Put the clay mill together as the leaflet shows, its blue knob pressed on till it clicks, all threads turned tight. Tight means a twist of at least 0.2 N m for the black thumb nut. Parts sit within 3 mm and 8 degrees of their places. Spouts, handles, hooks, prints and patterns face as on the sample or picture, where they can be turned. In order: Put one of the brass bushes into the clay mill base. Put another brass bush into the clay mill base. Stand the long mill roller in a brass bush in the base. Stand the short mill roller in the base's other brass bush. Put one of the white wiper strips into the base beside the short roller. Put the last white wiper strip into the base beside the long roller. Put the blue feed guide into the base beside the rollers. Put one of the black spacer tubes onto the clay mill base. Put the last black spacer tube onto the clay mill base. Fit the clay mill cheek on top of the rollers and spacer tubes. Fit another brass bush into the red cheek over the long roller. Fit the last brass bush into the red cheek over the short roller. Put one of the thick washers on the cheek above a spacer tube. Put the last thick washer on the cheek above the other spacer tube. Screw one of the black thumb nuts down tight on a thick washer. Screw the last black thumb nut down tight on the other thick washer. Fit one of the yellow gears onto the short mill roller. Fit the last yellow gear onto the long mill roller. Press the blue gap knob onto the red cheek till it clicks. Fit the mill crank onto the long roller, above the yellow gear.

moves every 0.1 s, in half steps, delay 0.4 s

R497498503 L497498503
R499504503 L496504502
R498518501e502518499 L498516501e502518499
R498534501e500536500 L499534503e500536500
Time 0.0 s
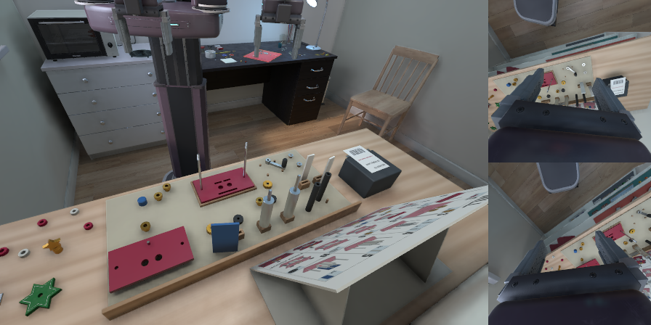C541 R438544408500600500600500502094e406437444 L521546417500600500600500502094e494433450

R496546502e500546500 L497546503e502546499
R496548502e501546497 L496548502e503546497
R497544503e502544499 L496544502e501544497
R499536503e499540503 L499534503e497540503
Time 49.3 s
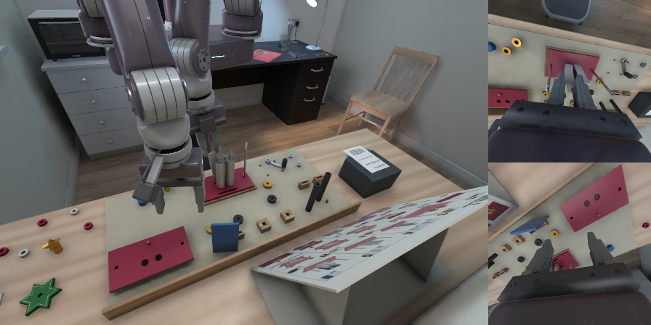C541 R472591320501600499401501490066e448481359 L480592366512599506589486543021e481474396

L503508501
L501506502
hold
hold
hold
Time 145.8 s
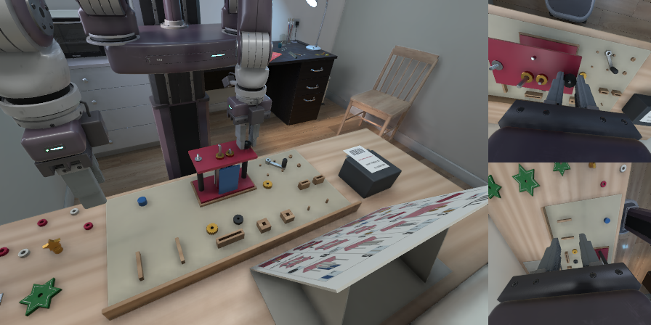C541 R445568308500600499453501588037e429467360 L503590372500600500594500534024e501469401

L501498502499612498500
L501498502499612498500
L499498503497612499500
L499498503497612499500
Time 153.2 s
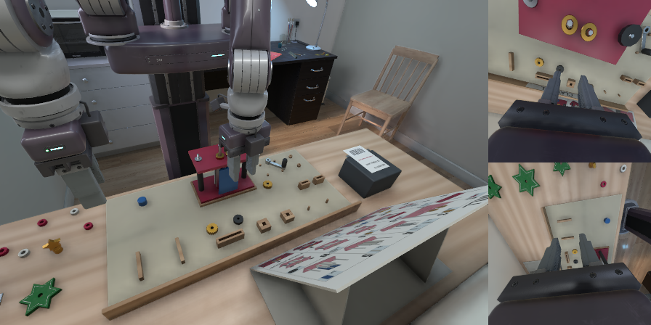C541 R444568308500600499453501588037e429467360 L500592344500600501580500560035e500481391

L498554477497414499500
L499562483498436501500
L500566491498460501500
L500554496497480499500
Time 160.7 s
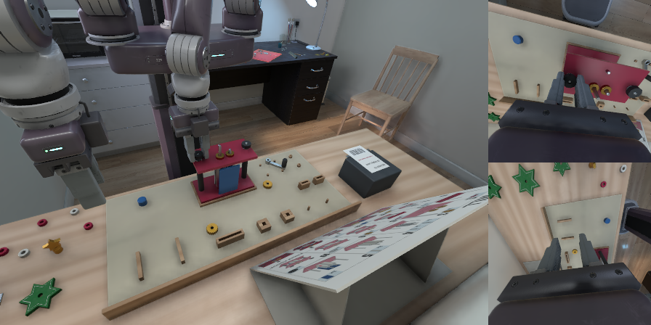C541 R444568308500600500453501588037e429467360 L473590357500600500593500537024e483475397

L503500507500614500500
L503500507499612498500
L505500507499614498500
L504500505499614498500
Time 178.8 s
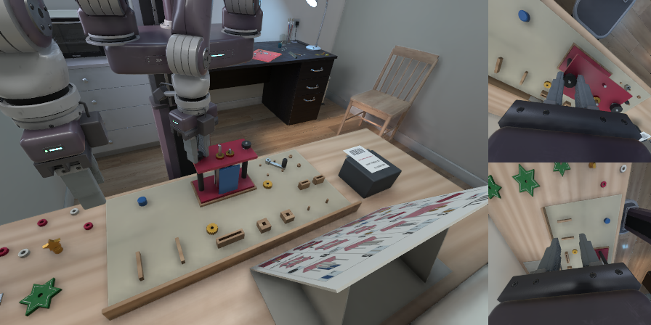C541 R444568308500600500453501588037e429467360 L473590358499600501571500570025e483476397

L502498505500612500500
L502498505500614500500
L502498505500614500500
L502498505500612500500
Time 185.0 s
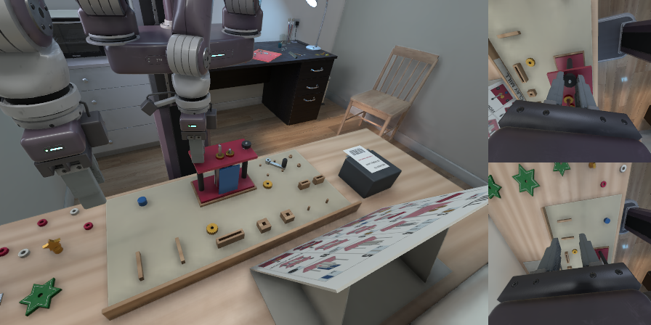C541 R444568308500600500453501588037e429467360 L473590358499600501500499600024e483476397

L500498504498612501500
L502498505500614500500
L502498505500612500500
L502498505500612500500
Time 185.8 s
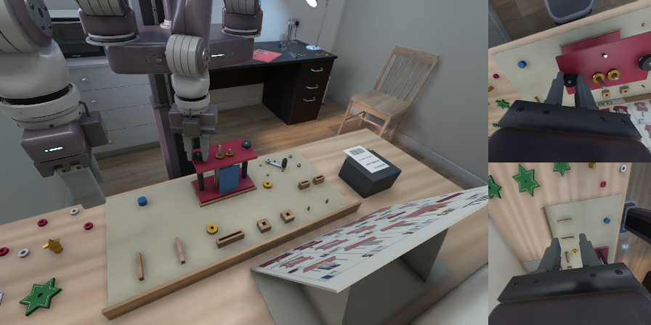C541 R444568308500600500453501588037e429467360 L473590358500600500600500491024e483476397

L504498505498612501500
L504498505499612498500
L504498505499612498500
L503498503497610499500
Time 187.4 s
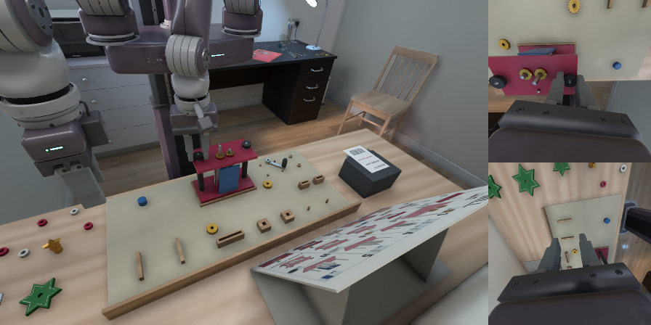C541 R444568308500600499453501588037e429467360 L473590358500600501403500476024e483476397

L500500504500496500500
L500500504500480500500
L501498502500460500500
L501498502500428500500
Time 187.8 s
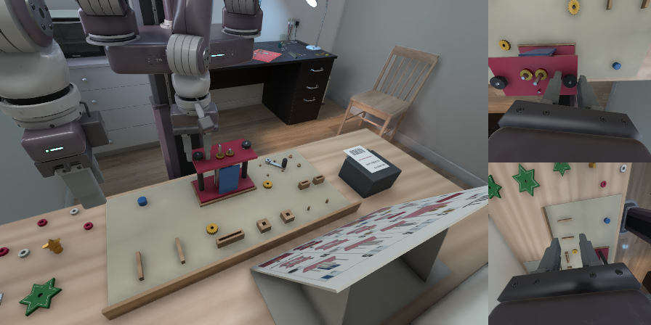C541 R445568308500600500453501588037e429467360 L474590358499600500403500476032e483476398

L501498502500402500500
L502498504500398500500
L502498504500408500500
L502498504500444500500
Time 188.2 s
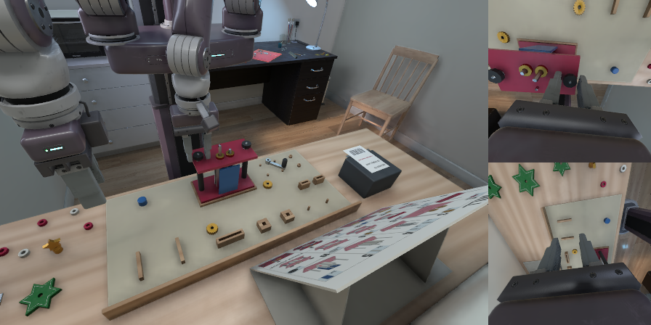C541 R444568308500600500453501588037e429467360 L473590358499600500408500462032e483476398

L501498502500480500500
hold
hold
L500498504500500500468
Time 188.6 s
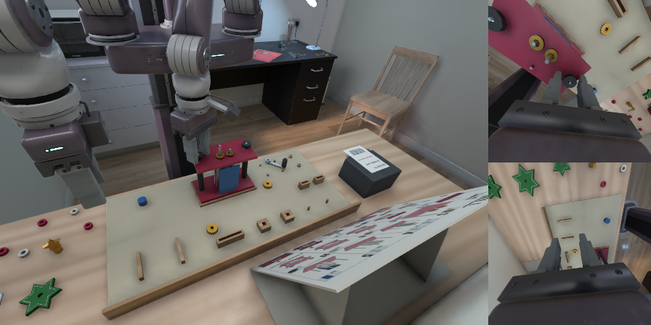C541 R444568308500600500453501588037e429467360 L474590358499600500455500411032e483476398

hold
hold
hold
L502498504500504500500
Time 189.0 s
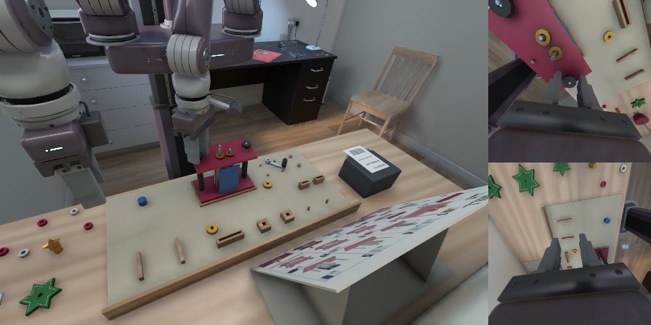C541 R444568308500600500453501588037e429467360 L473590358499600500463500407032e483476398

L502498504500520500500
L502498504500542500500
L502498504500574500500
L500498504500598500500
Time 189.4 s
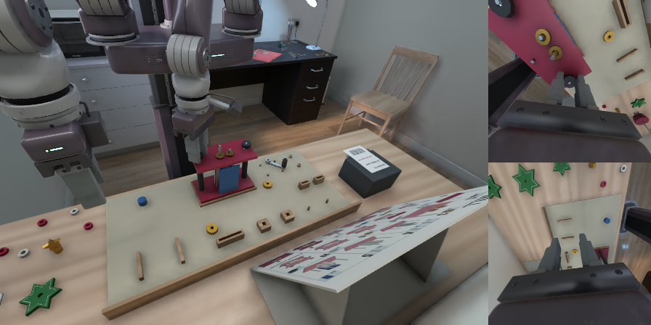C541 R444568308500600500453501588037e429467360 L473590358499600500463500407024e483476398

L500498504498604501500
L502498504498596501500
L502498504500562500500
L502498504500524500500
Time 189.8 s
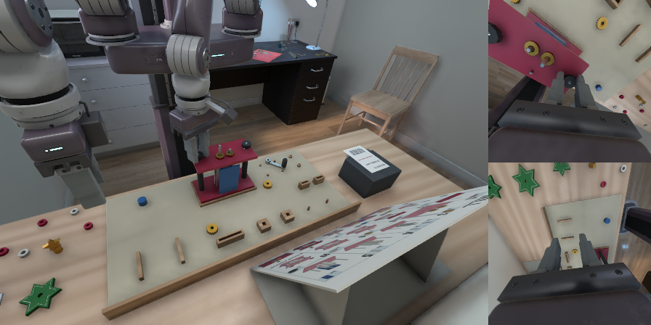C541 R444568308500600500453501588037e429467360 L473590358500600501430500429024e483476398

hold
hold
L502498504500528500500
L502498504500552500500
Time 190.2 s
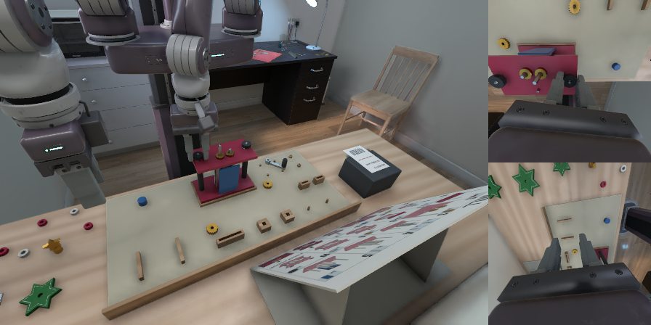C541 R444568308500600499453501588037e429467360 L473590358499600501403500476025e483476398

L502498504500538500500
L503498501498514501500
hold
hold
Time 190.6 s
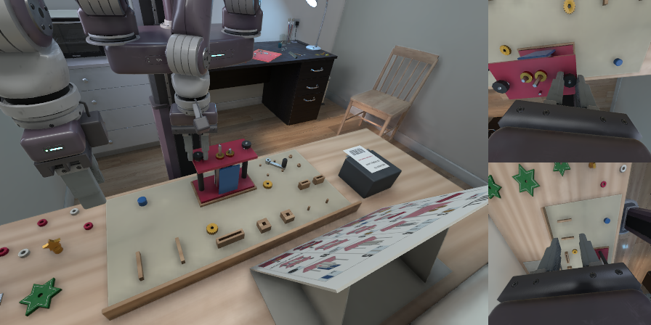C541 R444568308500600500453501588037e429467360 L473590358499600501401500490025e483476398

L503498501500500500513
hold
hold
hold
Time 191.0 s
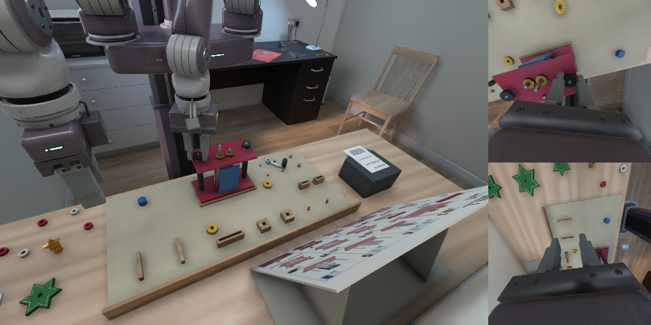C541 R444568308500600499453501588037e429467360 L473590358499600500400499501024e483476398

L500496504
L500484504
R502496504 L502470504500498500500
R504486505 L507444506500486500500
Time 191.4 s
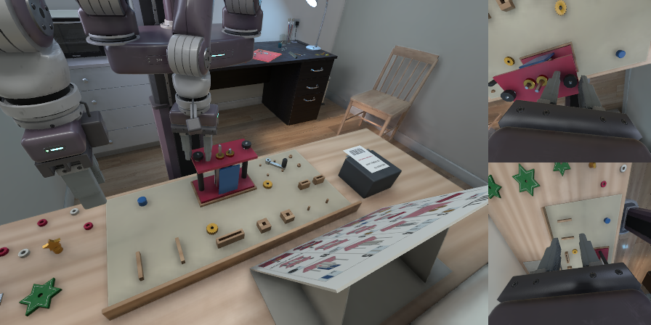C541 R445568308500600500453501588037e429467360 L474590358499600501400499501037e483476397

R510478509 L517430508500468500500
R532496519 L529440511500442500500
R557526530 L540462515502420499500
R567556534 L543484514502410499500
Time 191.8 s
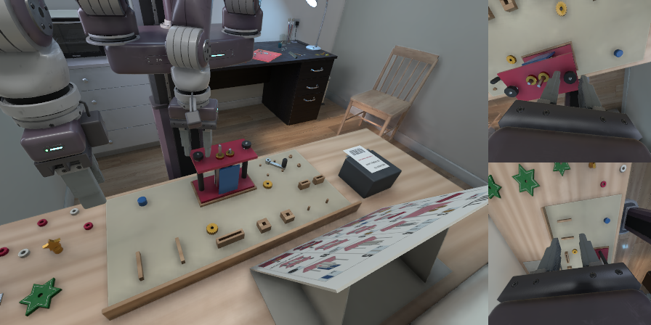C541 R445568308500600500453500588037e429467360 L474586358499600500400499499037e484473399

R566572532 L545498513500408500500
R565580533 L543506514500408500500
R564582535 L541508515502406499500
R563582534 L542510516502406499500
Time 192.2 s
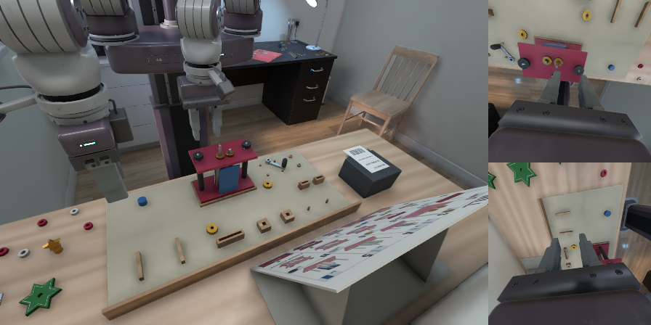C541 R453570312500600500453500588037e433467361 L480575360499600500412499453037e488465404

R563582534 L542512516500408500500
R563584534 L542512516500408500500
R560582533 L544512516502408499500
R551574528 L543512514502408499500
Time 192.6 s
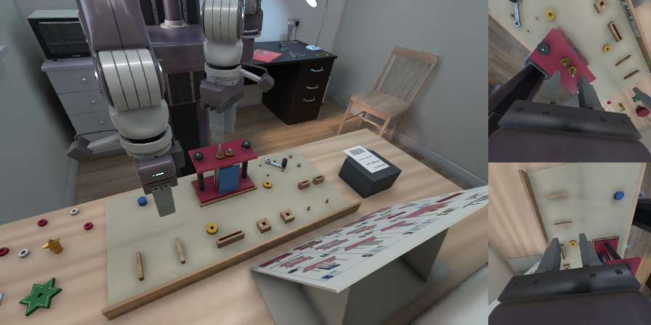C541 R467587318500600500453500588037e443477360 L489577362499600500462500407037e493464405

R543566523 L541512515501406497500
R528548514 L541510515501408497500
R514532507 L541510515500408500500
R504516505 L542512516500406500500
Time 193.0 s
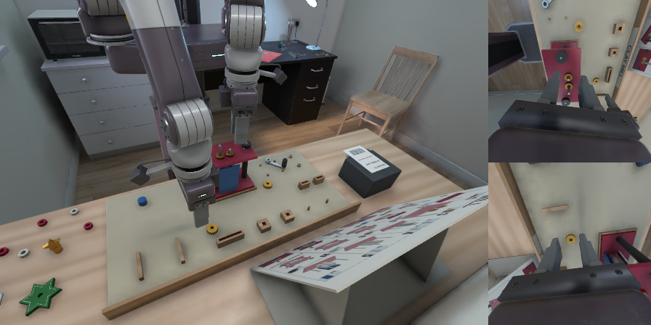C541 R480605325499600500453500588037e454492359 L499580365499600500530501405037e498464405

L541512515500408500500
L541512515500408500500
L541510515502408499500
R500498500 L541510515502408499500
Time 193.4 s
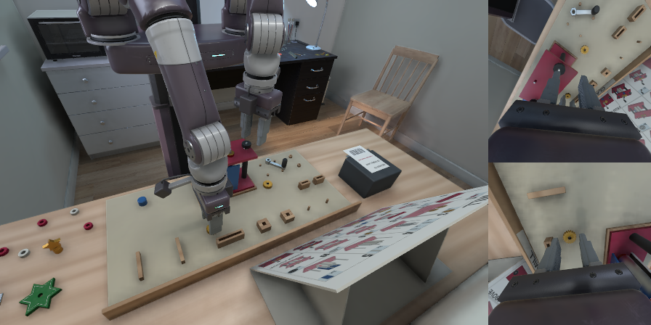C541 R485615327500600500453500588037e459502360 L508582368499600500585501447037e503465405

L541510513499408498500
L541512515499406498500
L542512516500406500500
L541510515500408500500
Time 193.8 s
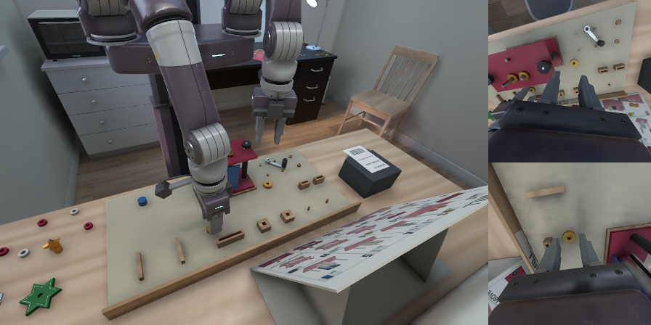C541 R485615328500600500453500588037e459503360 L517585370499600501599501513037e509467405

L541510513502408499500
L541514515502408499500
L541516515499408498500
L541522515499406498500
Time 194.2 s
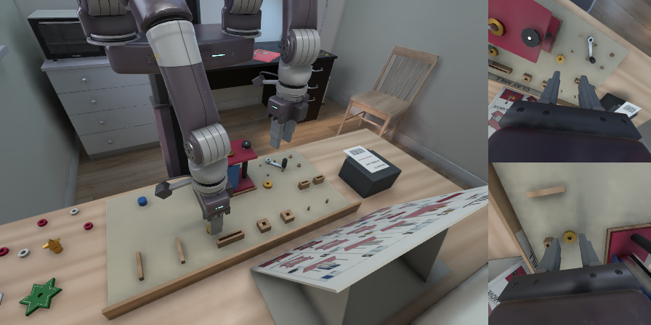C541 R485615327500600500453500588037e459503360 L526588373499600500568501573037e515469405

L540530515500410500500
L535542511499422498500
L528550509499436498500
L516544506500462500500
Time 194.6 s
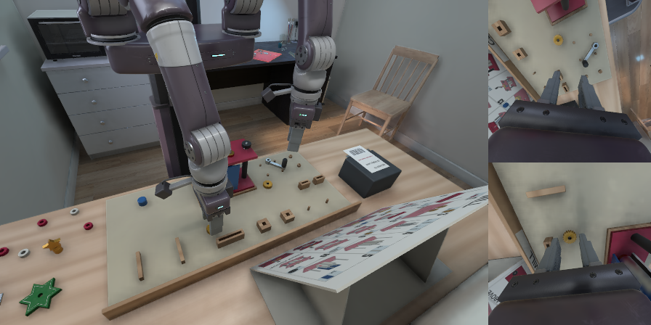C541 R485615327500600500453500588037e459503360 L536591376499600500505500600037e522471406

L506532504500484500500
L499516503
L496504502499500498500
hold
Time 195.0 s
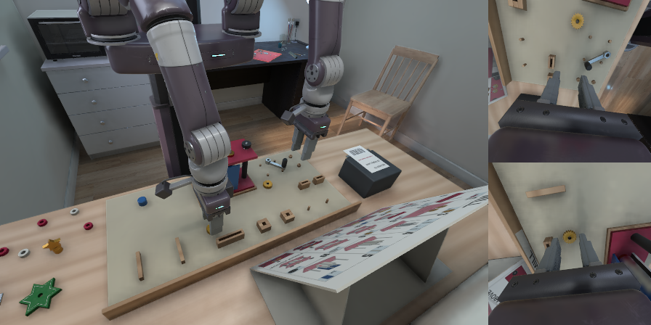C541 R485615327500600500453500588037e459503360 L543601378499600500453499588037e528479404

hold
hold
hold
R498498501
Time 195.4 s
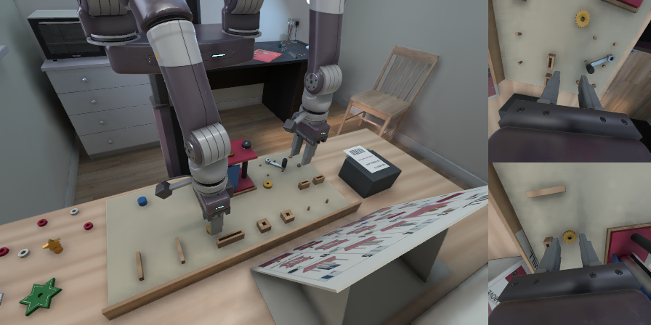C541 R485615327500600500453500588037e459503360 L543605378499600500450500586037e530483403

R496498500 L497496499
hold
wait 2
R499504503
R499510503
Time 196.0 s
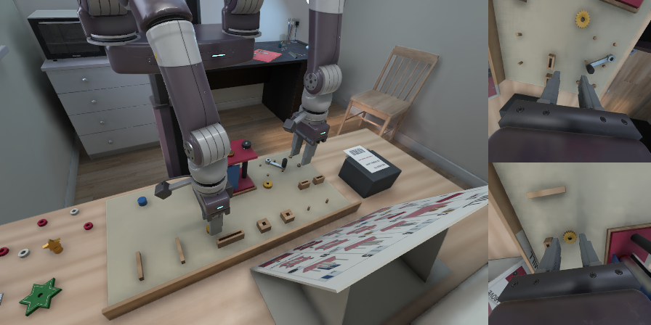C541 R485615327500600500453500588037e459503360 L543604378500600500450500587037e530483403

R499516503
R498522501
R498520501
R498512501
R499506503
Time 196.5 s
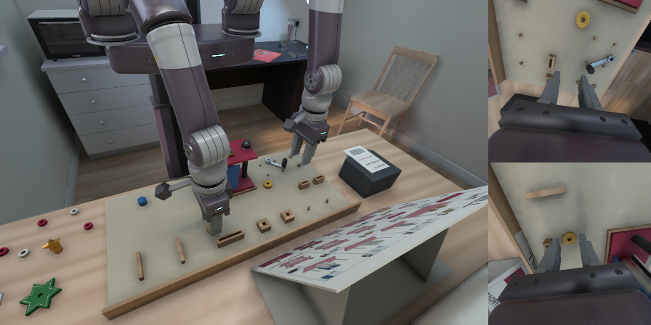C541 R485617327500600500453500588037e459504360 L543604378500600500450500587037e530483403

hold
hold
hold
R498498501500500500463
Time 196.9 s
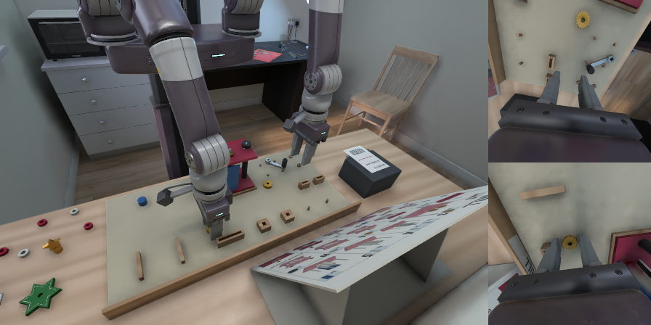C541 R485621327500600500453500588037e459508359 L543604378500600500450500587037e530483403

hold
hold
hold
R499492503
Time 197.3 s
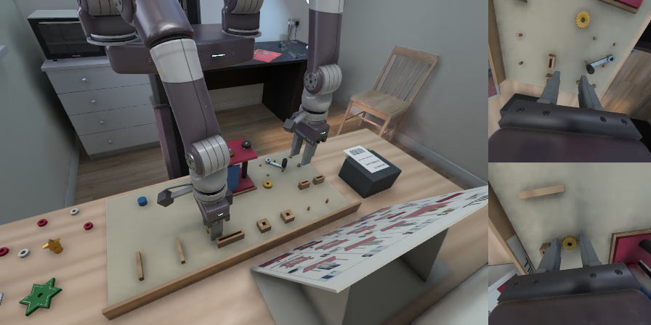C541 R485621327500600500453500588036e459508360 L543604378500600500450500587037e530483403

R499480503
R498460501
R498440501
R500420504
R500404511e496464506 Le505498491
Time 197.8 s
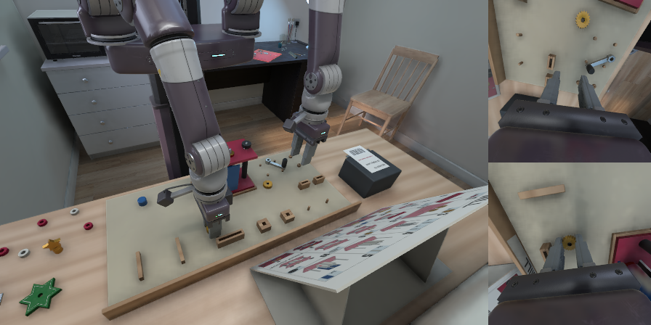C541 R485621327500600500453500588025e459507360 L543604378500600500450500587037e530483403

R503396521
R505398537500502500500
R510408557
R514422572503502501500
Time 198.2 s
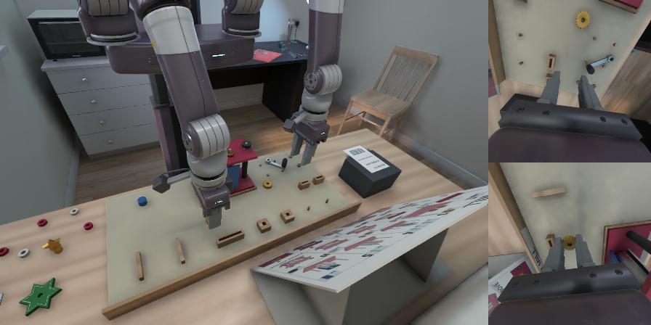C541 R485609327500600499453501588025e458497361 L543604378500600500450500587037e530483403

R518438586503502501500
R520450596503504501500
R519466594
R518480586502502499500
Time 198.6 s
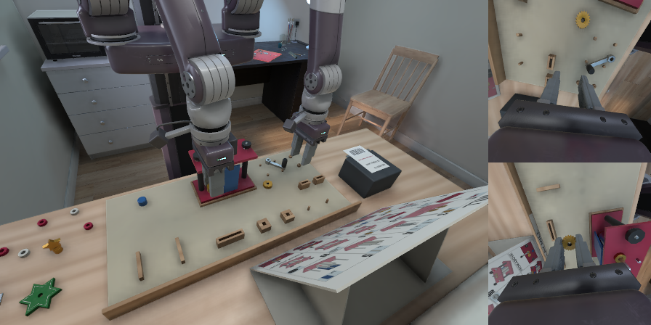C541 R487588335501600499454501589025e455480370 L543604378500600500450500587037e530482402

R512498567
R505512541
R502516519
R501508506500502500500
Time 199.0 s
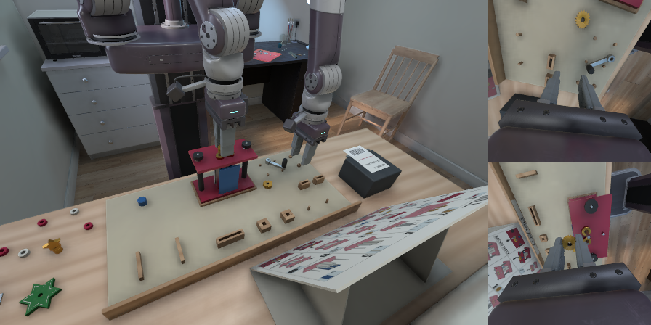C541 R491577354500600499455501590025e455468383 L543604378500600500450500587037e530482402

hold
R496498502500500500500
hold
hold
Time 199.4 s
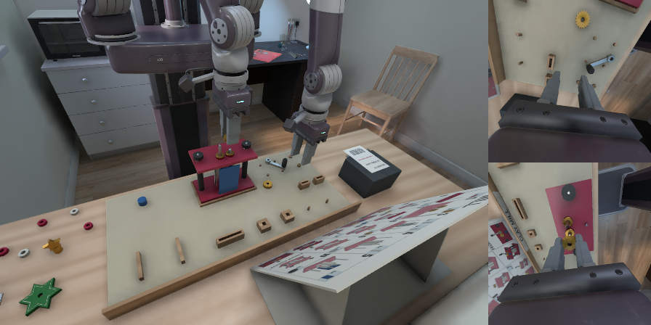C541 R493579363500600500456500590025e457467388 L543604378500600500450500587037e530482402

R498506501
R498514501
R499520503
R499524503
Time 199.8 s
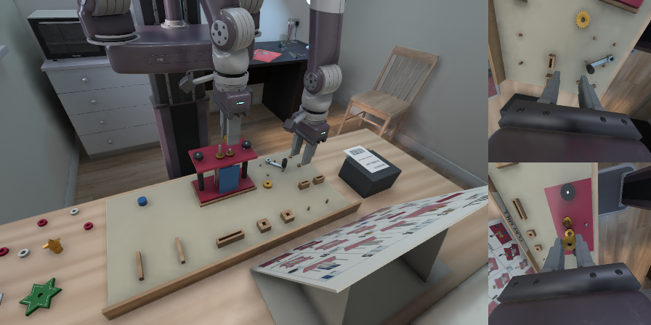C541 R493579363500600500456500590025e457467388 L543604378500600500450500587037e530482402

R498520501
R498512501
R498508501
R498508501
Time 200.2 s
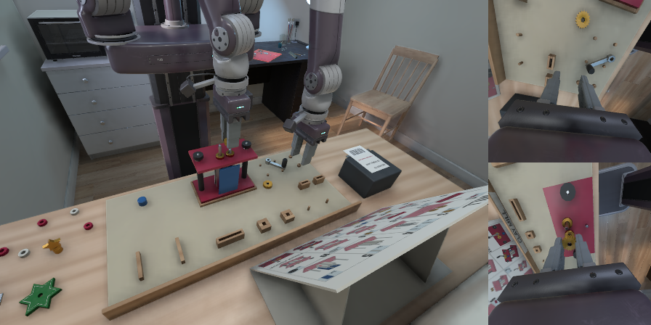C541 R493582363500600500456500590025e458469387 L543604378500600500450500587037e530482402

R496510502
R496512502
R496514502
R496516502
